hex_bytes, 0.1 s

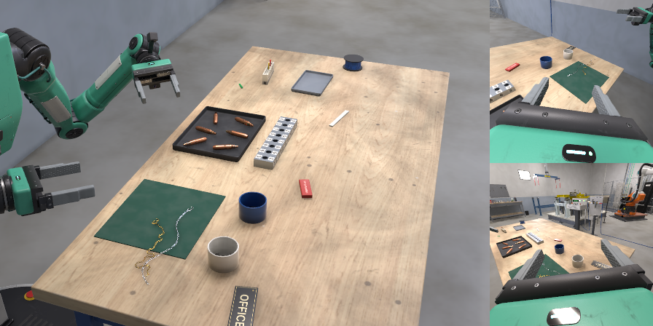R -302 609 890, 89 7 44, 45 -16 -88, 110. L -227 701 1437, 32 29 -90, -95 6 -32, 84. Camera 899, 0 54 84, 100 -1 0

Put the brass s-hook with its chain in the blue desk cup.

80080080080080080000086E82B8D67C174B8464F3
